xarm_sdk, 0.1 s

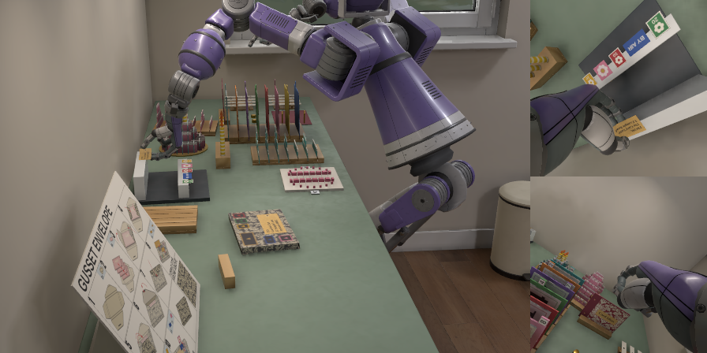R 542 -80 271, 25 24 -94, 68 64 35, 0, tips 33 78 94, 28 110 121, 5 40 64, -10 38 59. L 458 556 96, 68 51 -52, 22 54 81, 25, tips 15 -28 124, 23 -67 126, 6 -69 126, -10 -41 66. Base. Camera -923 1726 730, 59 -72 -37, -78 -63 -1
right.set_servo_cartesian([541.5, -79.5, 271.5, 159.8, 0.0, 133.2])
right.set_gripper_position(0)
right.move_thumb(33.1, 78.2, 94.4)
right.move_index(28.3, 109.7, 121.1)
right.move_middle(5.2, 39.7, 64.3)
right.move_ring(-9.7, 38.0, 59.0)
left.set_servo_cartesian([458.4, 555.7, 95.8, 122.9, 15.0, 136.2])
left.set_gripper_position(224)
left.move_thumb(15.1, -27.6, 124.1)
left.move_index(23.4, -67.0, 125.5)
left.move_middle(5.9, -68.8, 126.3)
left.move_ring(-9.8, -40.6, 66.3)
base.move(0.0, 0.0, 0.0)

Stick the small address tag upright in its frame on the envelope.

right.set_servo_cartesian([541.2, -79.8, 271.6, 159.8, 0.0, 133.2])
right.move_thumb(33.0, 78.4, 95.0)
right.move_index(28.3, 109.2, 121.6)
right.move_middle(5.2, 39.7, 64.2)
right.move_ring(-9.7, 38.0, 59.1)
left.set_servo_cartesian([457.8, 555.8, 96.5, 123.0, 14.9, 136.3])
left.set_gripper_position(194)
left.move_thumb(15.2, -27.6, 124.1)
left.move_index(23.3, -65.6, 125.4)
left.move_middle(5.8, -63.5, 124.2)
left.move_ring(-9.9, -40.6, 66.0)
base.move(0.1, 0.0, 0.0)
